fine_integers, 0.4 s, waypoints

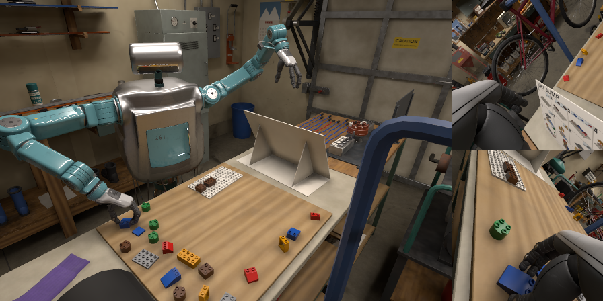R 420 -278 32, 0 0 -100, 45 89 0, 36, tips 15 21 124, 24 72 125, 6 72 125. L 347 478 408, 0 0 -100, -100 0 0, 96, tips 15 12 123, 21 -106 124, 4 -106 125. Base. Camera 1198 -352 657, -76 47 -45, 52 85 1
42041,-27818,3248,-7197,-30534,6,3559,1530,2123,12424,2402,7169,12537,632,7194,12539,34685,47809,40773,-22190,22197,-55,9600,1511,1196,12310,2121,-10565,12424,409,-10618,12530,0,0,0

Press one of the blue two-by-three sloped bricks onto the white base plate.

42043,-27820,2948,-7145,-30573,9,1363,1535,2821,12384,2402,6469,12539,631,6493,12540,34694,47789,40714,-22211,22229,-14,9600,1511,1196,12310,2121,-10565,12424,409,-10618,12530,2,6,0
